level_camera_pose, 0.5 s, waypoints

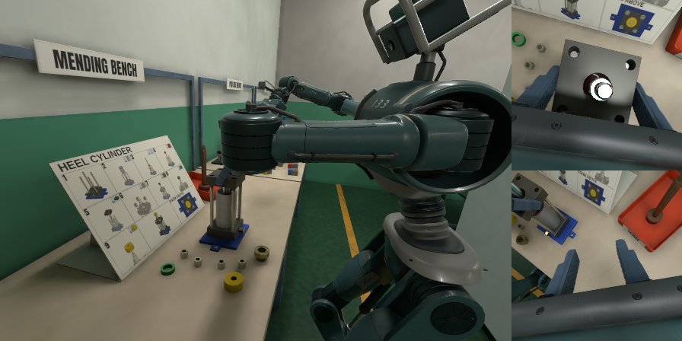R 13 122 939, -54 77 -33, -52 0 86, 49. L -74 235 682, -48 87 12, 25 0 97, 88. Base. Camera 430, 2 30 95, 100 -5 0
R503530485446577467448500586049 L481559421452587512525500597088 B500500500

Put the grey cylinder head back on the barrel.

L482561421451587512525500597078
